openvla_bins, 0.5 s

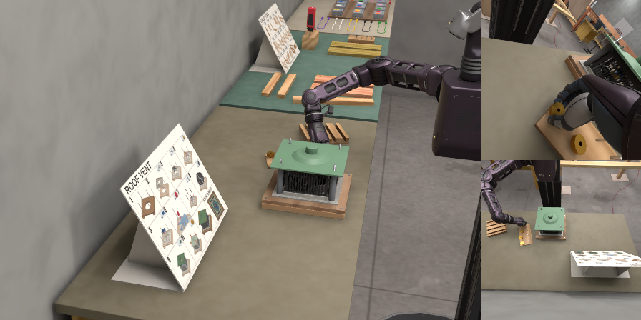R 282 -17 2220, -2 90 42, 27 41 -87, 20, tips 14 21 105, 19 53 105, 4 53 105, -8 34 55, -17 33 50. Base. Camera 951, 2 -90 -43

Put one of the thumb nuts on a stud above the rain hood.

129 76 91 128 128 128 15 128 128 128 128 128 128 128 128 128 128 128 128 128 128 128 128 128 128
